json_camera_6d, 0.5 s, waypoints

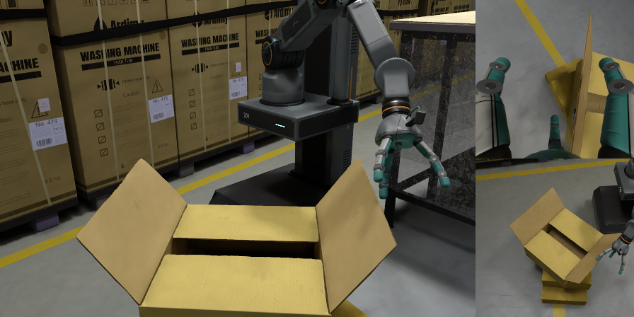R 341 54 929, -5 95 -31, -93 7 35, 142, tips 0 -82 147, 71 41 147, -71 41 147. Camera 1008, -3 -93 -36
{"arm": {"position": [0.341, 0.054, 0.929], "rotation": [-0.357, -0.309, -0.881, -0.933, 0.072, 0.352], "gripper": 0.142, "thumb": [0.000, -0.082, 0.147], "index": [0.071, 0.041, 0.147], "middle": [-0.071, 0.041, 0.147]}}

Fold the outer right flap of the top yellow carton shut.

{"arm": {"position": [0.222, 0.023, 0.926], "rotation": [-0.506, -0.329, -0.797, -0.844, -0.001, 0.536], "gripper": 0.142, "thumb": [0.000, -0.082, 0.147], "index": [0.071, 0.041, 0.147], "middle": [-0.071, 0.041, 0.147]}}
